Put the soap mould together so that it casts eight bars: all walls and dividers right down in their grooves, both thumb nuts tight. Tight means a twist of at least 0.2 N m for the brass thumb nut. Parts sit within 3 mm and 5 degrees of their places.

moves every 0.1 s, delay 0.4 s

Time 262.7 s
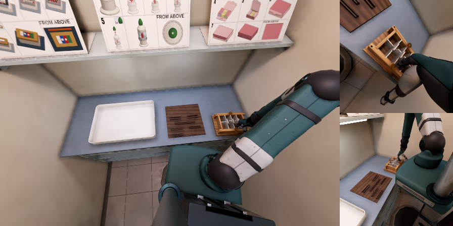C562 R629701320523585454499548588094t515492624i524601625m506601625e597560298

R507504508493463500500
R505504507495471500500
R503508504497483500500
R501511502499493500500
R500508500
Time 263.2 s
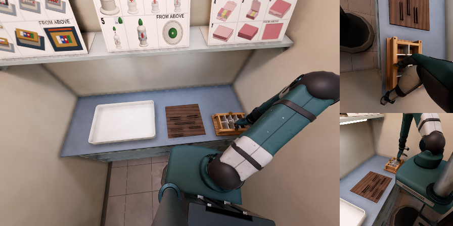C562 R635702323555578469446561558094t515492624i524601625m506601625e598564301

hold
R503505499i500505499
Ri500507498
R503505497501504499500i500508498
R500506493503525500500i500509497
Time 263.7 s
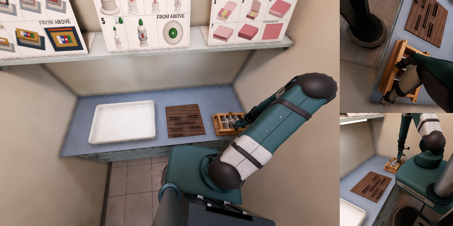C562 R637705327563577486429564530092t515492624i524597626m506601625e599567303

R497507488504547502500i500510497
R494508487505557503500i500512497
R491508488505559503500i500514497
R489507490505560504500i501515496
R488508493504560504500i501517495m501502500
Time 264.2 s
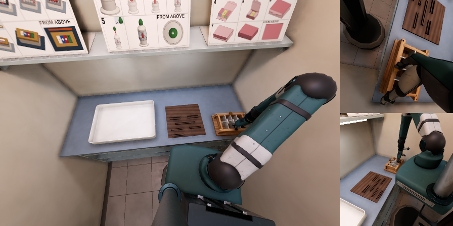C562 R637705327561577482430563534090t515492624i524595627m506600625e599567303

R487508497504559505500i503518494
R487507499504559505500i503518494m501501501
R488507502504559505500i504518493
R488507506504559506500i505517493
R490507509503559507500
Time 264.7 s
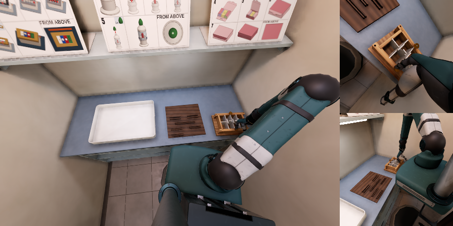C562 R628706322508584446503554584091t515492624i522595627m506601625e600566302

R492506512503559507500i505513494m500502500
R495506513503559507500
R497505513503560507500i502504498
R499504513503560507500i498493502m499505501
R501504514504560507500i497491503m498506501
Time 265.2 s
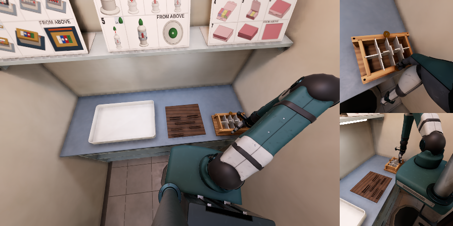C562 R620707326455587479576549543095t515492624i523605624m507600625e600565301

R504504513504560506500i498494502m498507501
R504503512503555506500i499498500m498508501
R501497509502535504500i499500499m498509501
R496493506500510502500i498500499m498510501
R490495500498480499500m498508500
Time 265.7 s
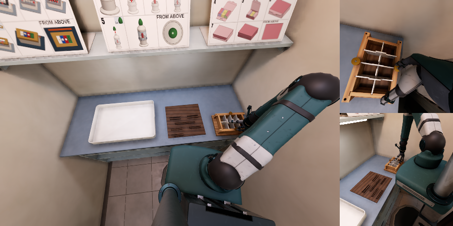C562 R621706334454582535576557468094t515492624i526606624m508597625e599565302

R488499494497455497500i500504499
R491501490496444496500m501496499
R493501488496442496500i501503499m502494500
R495501487496442496500
R498501486496442496500
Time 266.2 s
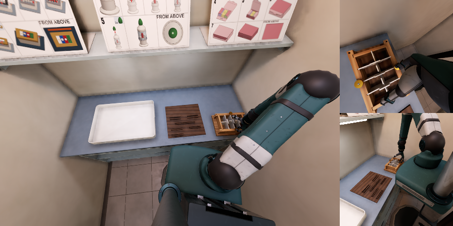C562 R624704338476578558544562435095t515492624i523598627m505606626e597563301

R502501485496442496500m500499500
R505501486495441496500
R508501488495441496500
R510500490495442496500
R512499492496442496500
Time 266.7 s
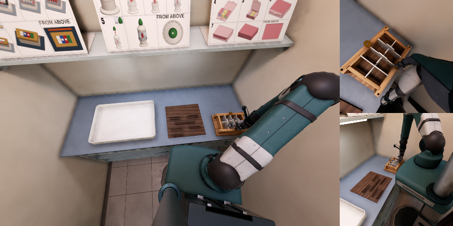C562 R619705329446584500584553511094t515492624i524601626m507602626e598563300

R514499494496442496500
R515499498495442496500
R515499501495442496500
R513499504495441496500
R513499507496441496500
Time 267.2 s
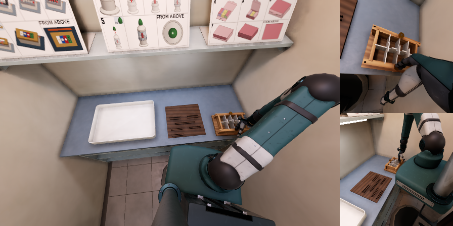C562 R625705321484585450534552578094t515492624i524601626m507601626e599564299

R511499510496442496500
R509500511496446496500
R505505507497466498500
R501510502499491500500
R497509495502522501500
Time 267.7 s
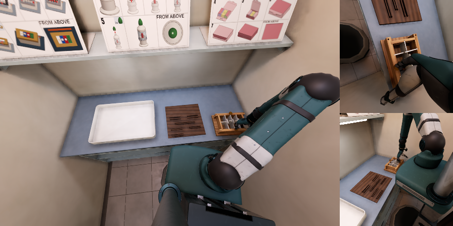C562 R634704322546580460452560565094t515492624i524601626m507601626e599565301

R495509489504546502500
R494508488504557503500i500508498
R492508488504559504500i501511497m500502500
R489507490505560504500i501513496
R487507492505560504500i501514496m500503500
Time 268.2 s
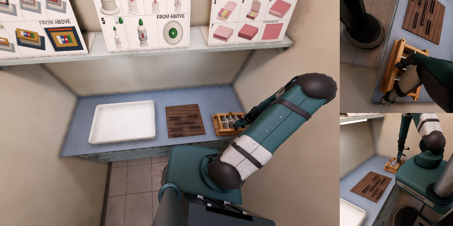C562 R637706326559577478433563541090t515492624i524595627m507600626e599567303

R487507495504560505500i502515496
R486507499504559505500i502515496m501503500
R486507503504559506500i502515496
R488506506504559506500i503515495m502502500
R490506509503559507500
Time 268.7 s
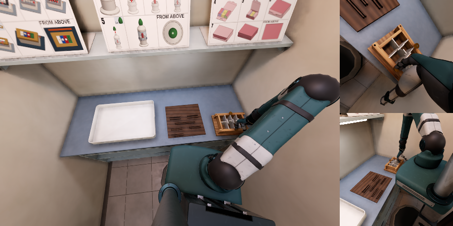C562 R629707322515583447494554584090t515492624i523594627m506600625e600566301

R492506512503559507500i503512496m502502501
R494506514503559507500i503511497
R497505515503560507500
R500505516503560507500
R504506515504560507500i502509497m500504501
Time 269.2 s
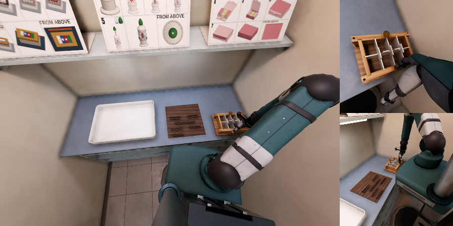C562 R621707326455587478576549543094t515492624i523602625m506601624e600565301

R506506514504560506500m499505501
R507504513503555506500i502510496
R504499510502535505500m499507500
R500494506500514502500m499507500
R497495504i500506498
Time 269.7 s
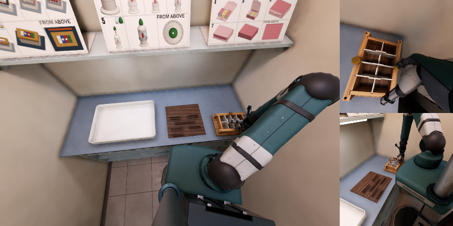C562 R621706334454582535576556468093t515492624i524602625m508599625e599565302

R498497502i498495502m499500499
Ri498491503m500497499
Ri499491503m500497500
Rm500498500
hold
